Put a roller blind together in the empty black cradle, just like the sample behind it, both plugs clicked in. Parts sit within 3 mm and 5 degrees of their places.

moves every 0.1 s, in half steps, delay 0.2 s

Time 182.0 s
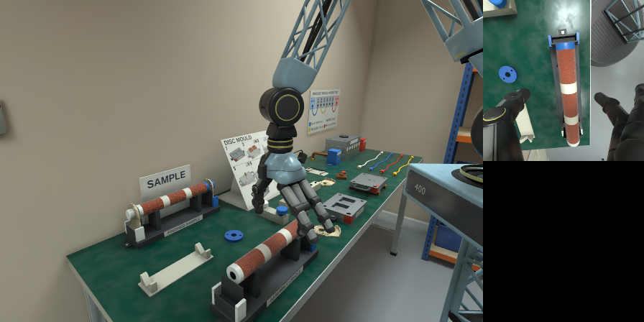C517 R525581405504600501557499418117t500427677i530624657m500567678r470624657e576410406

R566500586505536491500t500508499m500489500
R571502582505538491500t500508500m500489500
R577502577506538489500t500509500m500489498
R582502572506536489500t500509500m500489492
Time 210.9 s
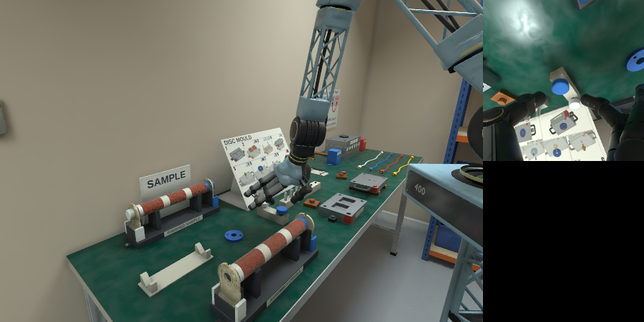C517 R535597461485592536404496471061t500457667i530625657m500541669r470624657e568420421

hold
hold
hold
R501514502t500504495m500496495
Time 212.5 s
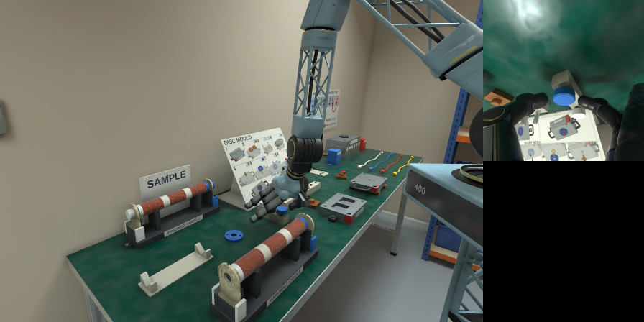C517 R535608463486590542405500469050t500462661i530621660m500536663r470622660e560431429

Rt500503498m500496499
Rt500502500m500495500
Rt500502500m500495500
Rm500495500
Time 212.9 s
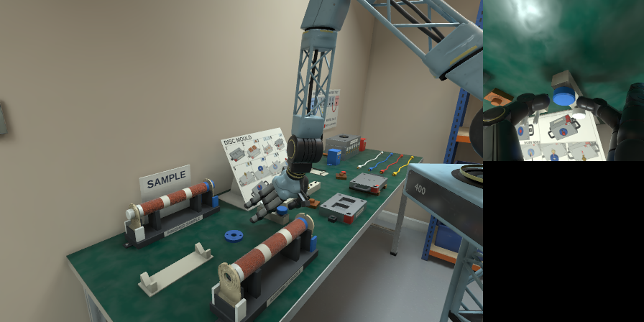C517 R535608463486590542405500469041t500466657i530620661m500530660r470621660e560431429

Rt500505500m500500501
Rt500506500m500501500
hold
Rt500499500m500499500
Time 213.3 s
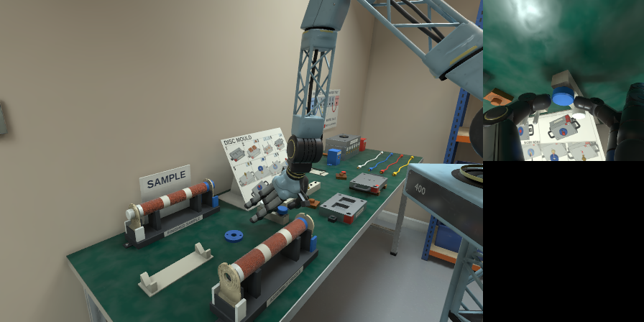C517 R535608463486590542405500469036t500469658i530620661m500528660r470621660e560431429

Rt500500499i500503497m500493498r500502498
Rt500503498i500499501m500489496r500498501
Rt500507497i500495504m500487495r500494504
Ri500493505r500493505
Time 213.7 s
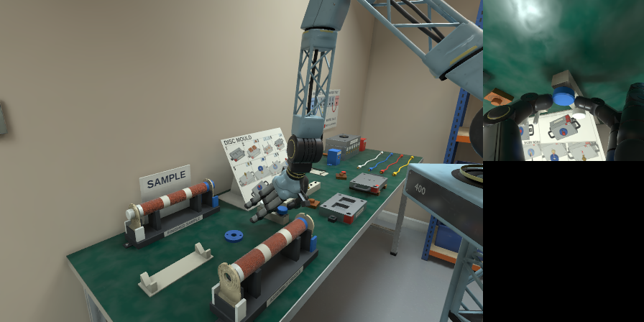C517 R535608463486590542405500469033t500470657i530619662m500526660r470619662e560431429

R500490500i500492506m500491497r500495503
R500480500t500504499i500492505m500495499r500498501
R502464499i500492505r500501499
R500452500r500503498
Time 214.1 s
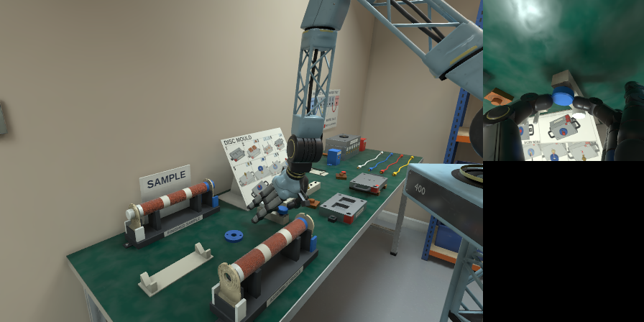C517 R535606463486590542405500469032t500470658i530610668m500525660r470605672e561429427

R502450499496504502500i500494504m500495498e532456459
R505454496490506502500t500504498i500494503e535458462
R509464491482510504500t500505498i500496502m500494498e535464471
R511476486474512505500
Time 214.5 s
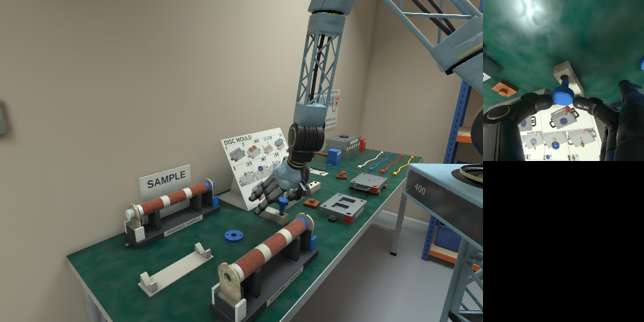C517 R535597463486591540405499470032t500470658i530604673m500526660r470604673e567420419

R513488485469514505500i500497501
R517496484468516506500m500493497
R516498482466518507500t500506497i500497501m500491497
R518500483464518508500t500507496i500497501m500490496
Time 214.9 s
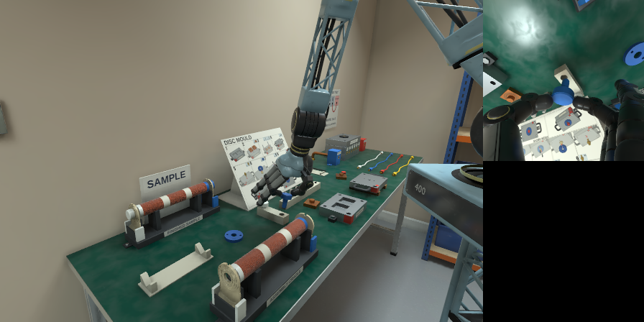C517 R538592459485597521402489482032t500470658i530598675m500525660r470604673e573416417

R518500483464518508500t500508496m500489496
R518500483466518507500t500509496m500488495
R518500483466518507500
R518502483464516508500t500510496m500487495e512514536
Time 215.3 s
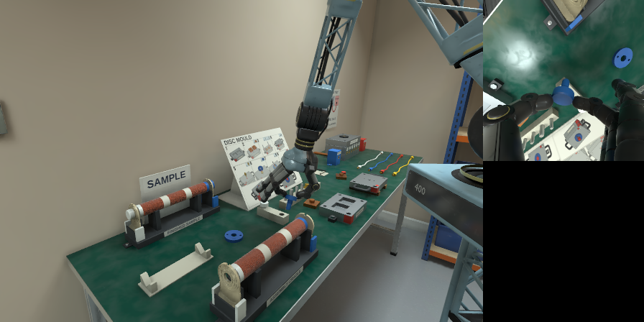C517 R542592455482598501402482497032t500470658i530595676m500525660r470604673e578416422

R519502485464516508500
R518502483464518508500
R518502481466518507500
R518502483467516509500
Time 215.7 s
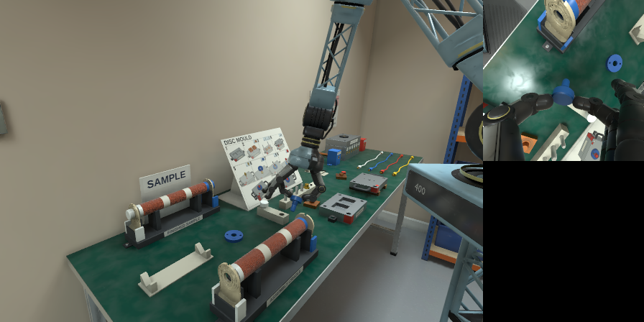C517 R545592451476595479403478515032t500471658i530595676m500526660r470604673e581419429

R518502483465516510500
R518502481464518508500
R518502481464518508500
R518502481466518507500
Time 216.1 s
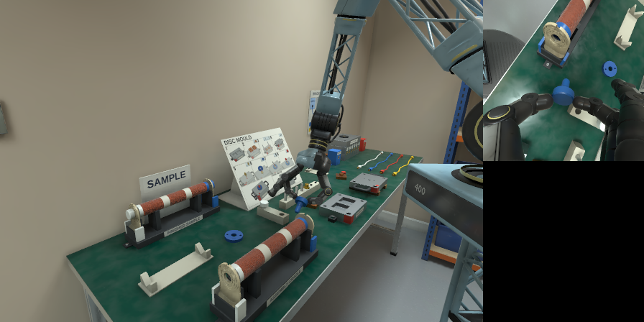C517 R549592446466585460408479532032t500471658i530595676m500526660r470604673e585424440

R520502482466516507500
R519502480467516509500
R519502480465518510500
R519502480464518508500
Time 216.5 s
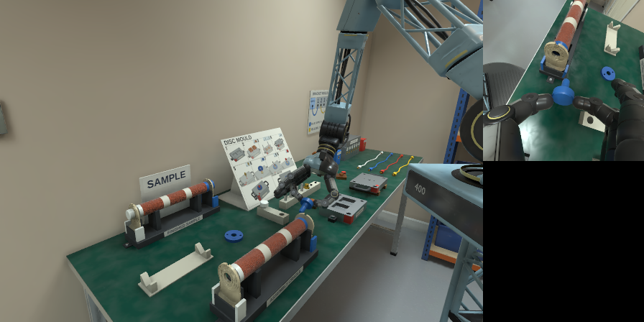C517 R553592442456571445414485549032t500471659i530595676m500526660r470604673e589432451

R515504480466516507500
R511506477470514507500
R505510473477512506500t500509495i500499500m500489496e509546540
R496512473482510504500t500508496m500490497r500503498
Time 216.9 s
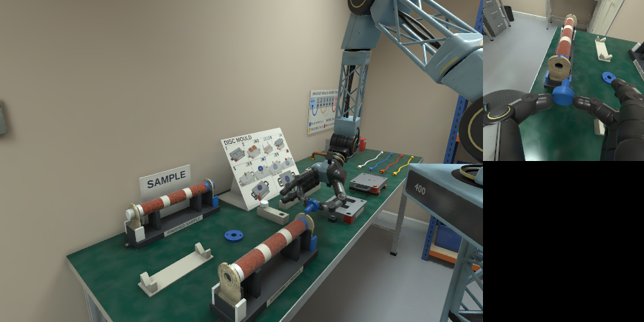C517 R556592437445553436422494562032t500471659i530595676m500526660r470604673e595442462

R488514475488506503500t500505497i500499501m500494499
R489512481
R491506489
hold
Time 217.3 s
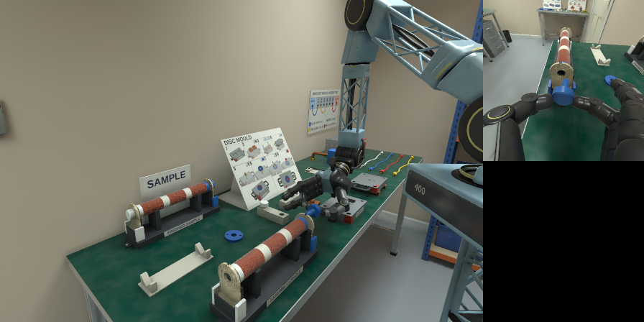C517 R555594432440544433426500567032t500471658i530594676m500526660r470604673e594449467

hold
hold
R497502493498494501500
R491506486496488502500
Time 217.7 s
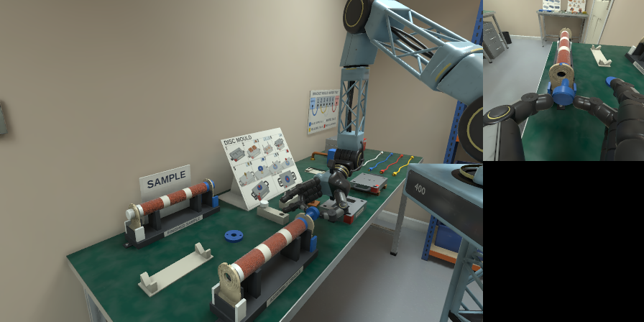C517 R554595431440544433426499567032t500471658i530594677m500526661r470604673e594449467

R489508485496486502500
R491506484496486502500
R490502483
R486500484500496500500
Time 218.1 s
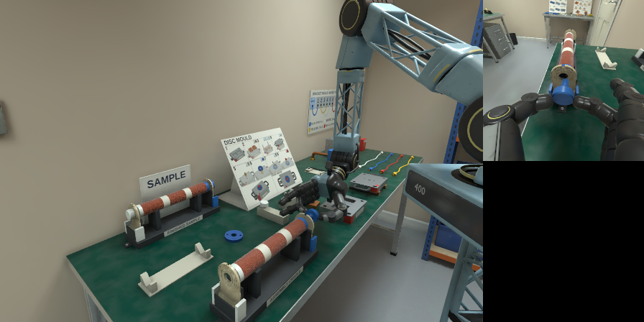C517 R552596427446541427420500559032t500471658i530594677m500526661r470604673e590452468

R486498489
R485500491
R484500490
R484500485
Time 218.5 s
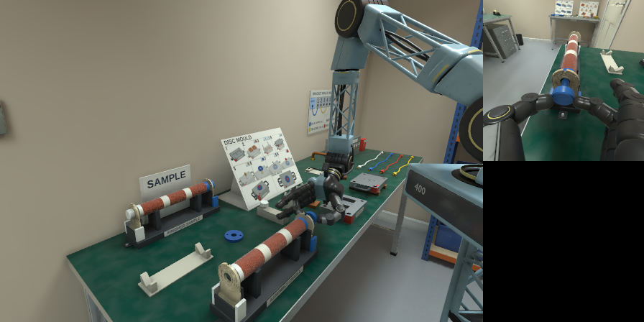C517 R550596425447541426418500558032t500471658i530594677m500526661r470604673e588452467

R485500483
R485500483
R485500481t500506497i500501499m500492498
R485500483t500507497m500491497
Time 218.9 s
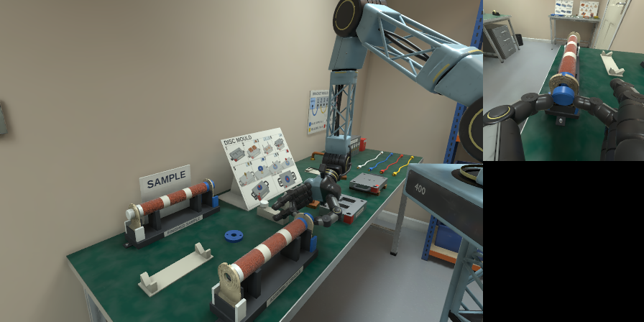C517 R546596422447541426419500558032t500471658i530594677m500526660r470604673e586452466

R484500485t500508497m500490497
R485500487t500509497m500488496
R491500491t500510496m500487495
R496500495
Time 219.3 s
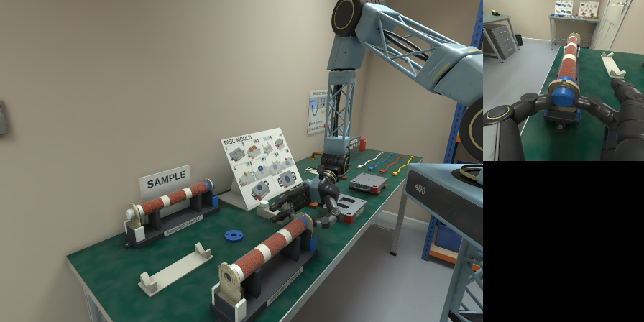C517 R544596420447541426418500558032t500470657i530594676m500526660r470604673e585452466

R499500498m500486495
R503500503
hold
Rt500509497m500488496
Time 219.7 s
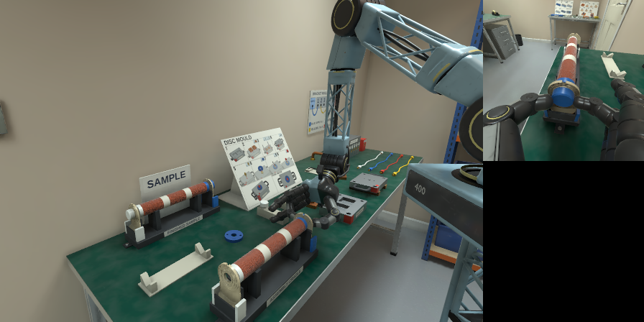C517 R545596420447541426418500558032t500471657i530595676m500526660r470604673e585452466

R501500502t500506498i500499501m500493498
Rt500505498m500494498
hold
hold
Ri500500499
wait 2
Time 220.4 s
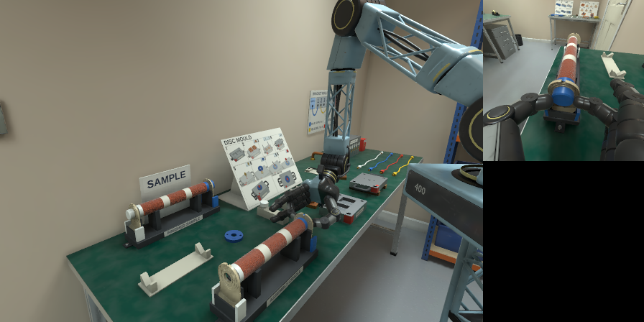C517 R545596420447541426418500558032t500471658i530593677m500526661r470604673e585452466

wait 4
R501500502
R502500504
hold
Rt500506497i500501500m500492497
Rt500507497m500491496
